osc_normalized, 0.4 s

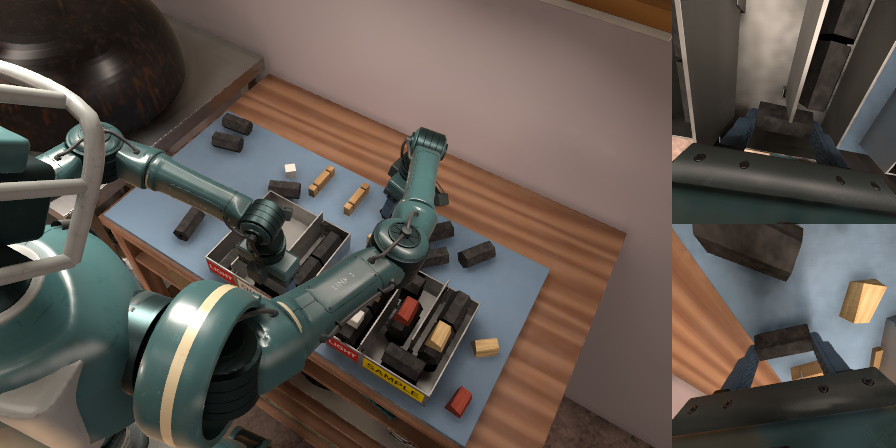R 625 -333 47, 8 19 -98, -92 40 0, 70. L 336 -148 52, 0 0 -100, -27 -96 0, 70. Base. Camera -118 -409 944, 57 17 -80, 30 -95 1

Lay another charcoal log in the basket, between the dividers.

[0.000, 0.002, 0.019, -0.003, 0.002, -0.001, -0.18, 0.001, 0.000, -0.023, 0.000, 0.000, 0.000, -0.48, 0.000, 0.000, 0.000]
